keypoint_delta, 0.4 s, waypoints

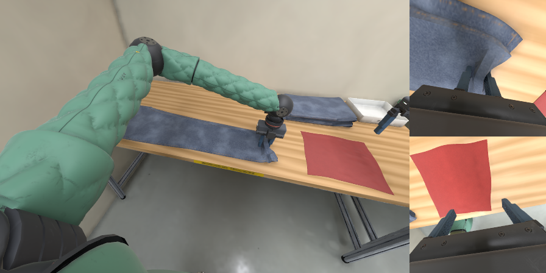R 664 354 403, 0 100 -1, 97 0 -25, 105. L 275 520 512, -3 100 1, 97 4 -25, 29. Base. Head 20 42. Camera 1336, 0 67 74, 100 1 0

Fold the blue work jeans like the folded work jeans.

R501500500 L495503501490500503508501498 B500500500 E502499
